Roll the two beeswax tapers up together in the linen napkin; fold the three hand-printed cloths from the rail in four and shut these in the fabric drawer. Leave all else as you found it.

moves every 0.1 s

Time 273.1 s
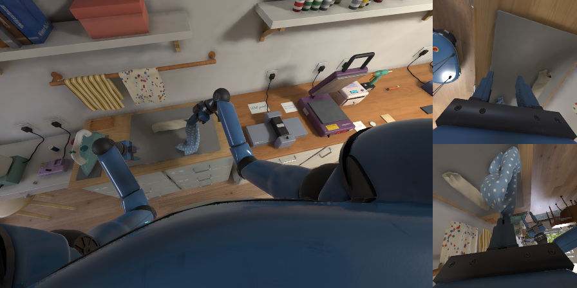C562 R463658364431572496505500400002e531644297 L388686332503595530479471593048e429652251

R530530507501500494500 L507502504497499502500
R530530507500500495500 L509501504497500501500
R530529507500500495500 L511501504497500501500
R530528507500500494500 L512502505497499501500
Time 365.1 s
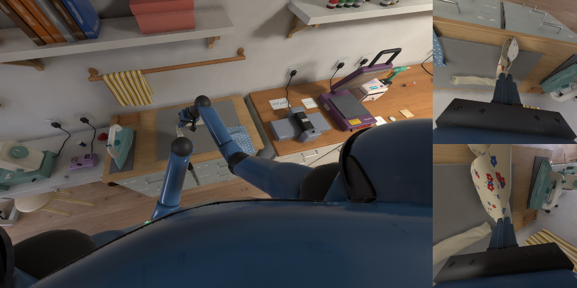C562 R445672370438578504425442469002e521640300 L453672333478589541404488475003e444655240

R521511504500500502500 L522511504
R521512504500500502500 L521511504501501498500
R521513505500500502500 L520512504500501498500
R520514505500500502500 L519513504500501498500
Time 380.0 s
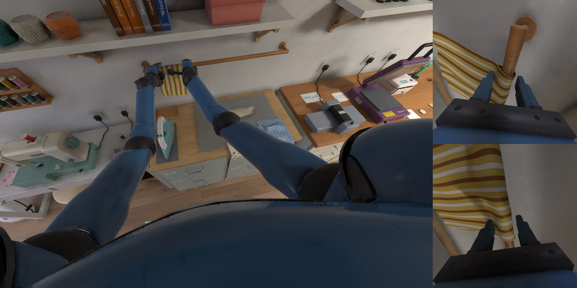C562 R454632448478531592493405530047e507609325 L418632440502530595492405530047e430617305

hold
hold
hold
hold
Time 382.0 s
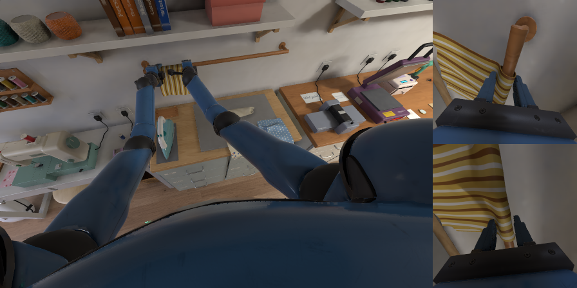C562 R454632449478531593493405530035e507609325 L418632440502530595492405530035e430617305

hold
R501500499500500500497 L500499499500500500497
R501500499
R500499500500500500497 L500500499500500500497
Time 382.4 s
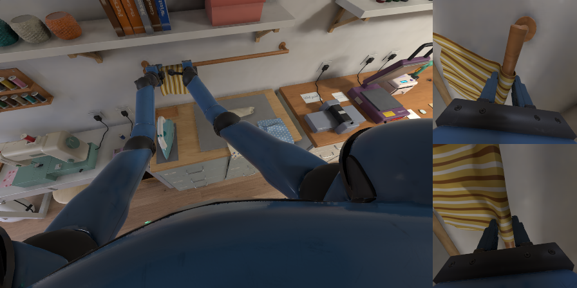C562 R454632448478531593493405530029e507609325 L418632440502530595492405530029e430617305

R500499500
R500500499500500500497 L500500500500500500497
hold
R500500500500500500497 L500500500500500500497
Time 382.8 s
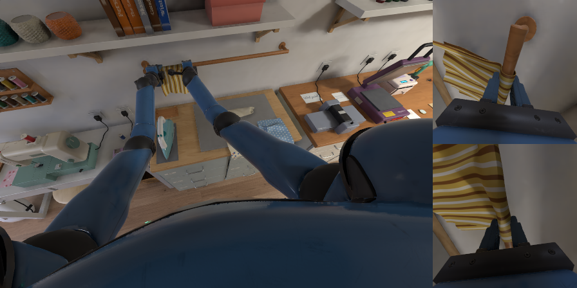C562 R454632449478531593493405530025e507609325 L418632440502530595492405530025e430617305

hold
R500500500500500500497 L500500500500500500497
hold
hold
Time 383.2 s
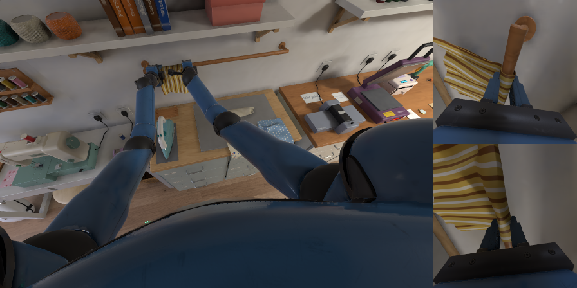C562 R454632449478530593493405530024e507609325 L418632440502529596492405529025e430617305

hold
hold
hold
hold
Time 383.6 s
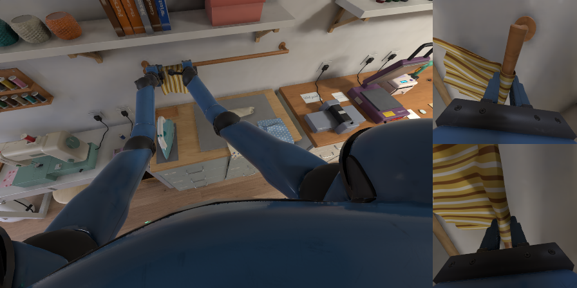C562 R454632449478530593493405530024e507609325 L418632440502529596492405529025e430617305

hold
R501500499 L501500499
R501499498499500501500 L501500498499501500500
R501499497499500501497 L501500497
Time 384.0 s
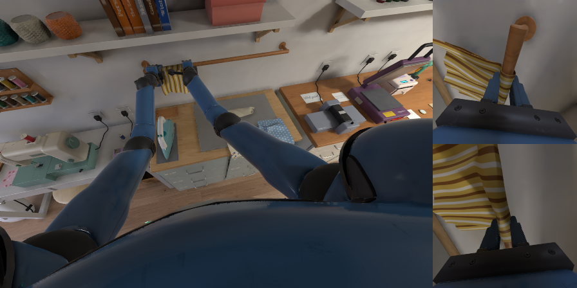C562 R454632448478531593493405530024e507609324 L419632440503530595493405530025e430617304

R501499496
R501499496 L501499496
R501499496
R501499495 L501499496499500500497
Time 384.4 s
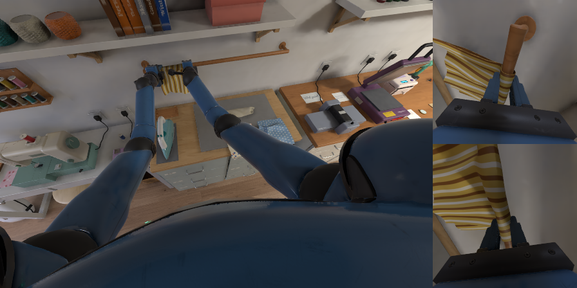C562 R454632447478531592493405530024e508611324 L419632439503530595493405530025e430618304

L501499495
R501498495 L502499495
R502498494 L502499494
R502498494 L502498494
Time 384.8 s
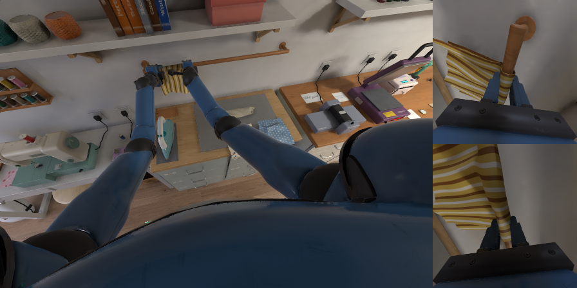C562 R455632446478531592493405530024e508612322 L419632438503530595493405530025e430619303

R501498494 L502499494
R501498494 L502499494
R501498493 L502498493
R501498493
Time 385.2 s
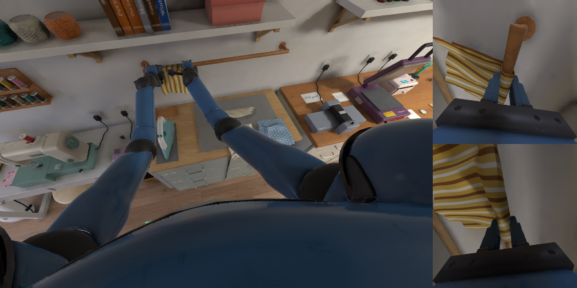C562 R455631446478531592493405530024e508613322 L419631437503530595493405530025e430619302

R501498493 L502498493
R501498494499501500497 L502498494
R501499497500501500497 L501499495500500500497
R500499499500500500500 L500500497500500500497
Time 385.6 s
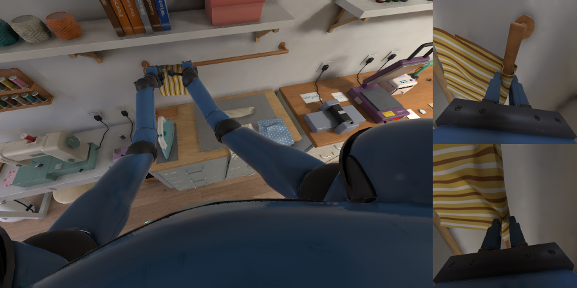C562 R455631445478531593493405530021e508615322 L419631436503530595493405530022e430621302

R500500499500500500497 L500500499500500500497
R501500499500500500497
R501499498 L501500499500500500497
R500498498500500500497 L501500498
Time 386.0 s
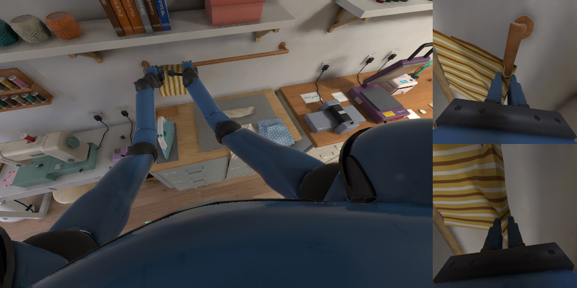C562 R455631444478531592493405530016e509616321 L419631436503530595493405530017e430622301

R500499498 L500500498499500500497
R500500499500500500497 L500499499
R500499499 L500499499500500500497
R500499498500500500497
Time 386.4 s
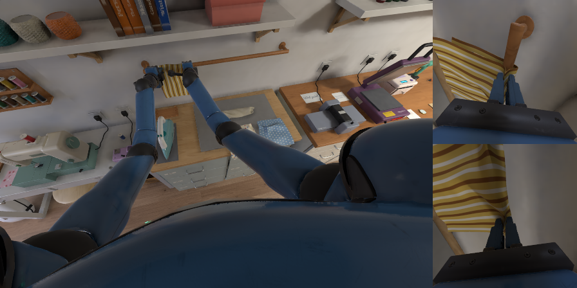C562 R455631443478531592493405531010e509617320 L420631435503531595493405531011e431622300

R501499497 L501499498500500500497
R501499497500500500497 L501498498
L501499498500500500497
R500502498 L500499498
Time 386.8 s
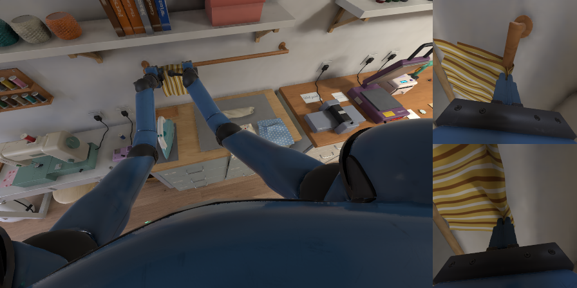C562 R455630443478531593493405530003e509618320 L420630434503530595493405530003e431623300

R501501498
L500500499
R500501499500500500507
R500501498 L501499498500500500507
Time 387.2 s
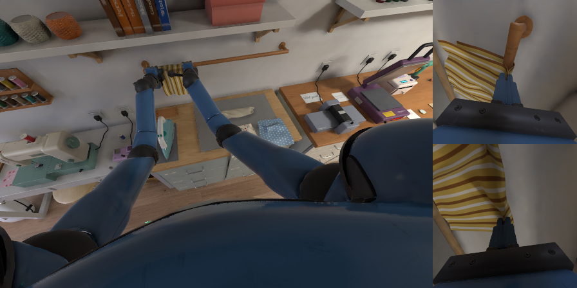C562 R456630442478531593493405530003e509619319 L420630434503530595493405531003e431624300

R500500498 L501499498
R500500499499500500500
hold
hold
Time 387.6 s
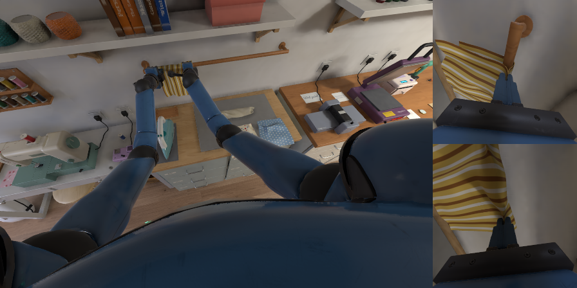C562 R456630441478531592493405531003e509619319 L420630433503530595493405531003e431624299

hold
hold
hold
hold
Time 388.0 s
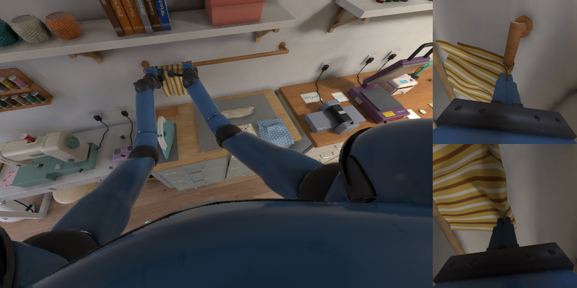C562 R456630441478531592493405531003e509619319 L420630433503530595493405531003e431624299

hold
hold
hold
hold
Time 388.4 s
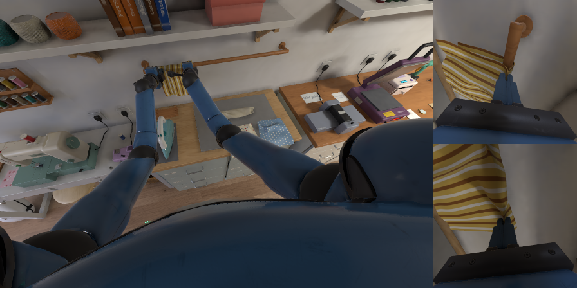C562 R456630441478531592493405531003e509619319 L420630433503530595493405531003e431624299

hold
hold
hold
hold
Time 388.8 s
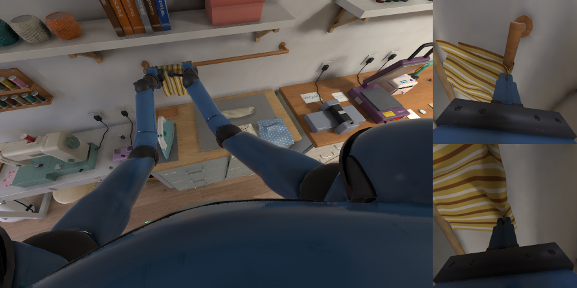C562 R456630441478531592493405531003e509619319 L420630433503530595493405531003e431624299

hold
R501500499500500500492 L500500499500500500492
R502500494 L502500493
R504501488499499500500 L504500487499500500500
R506500482499499499500 L506500481498500500500
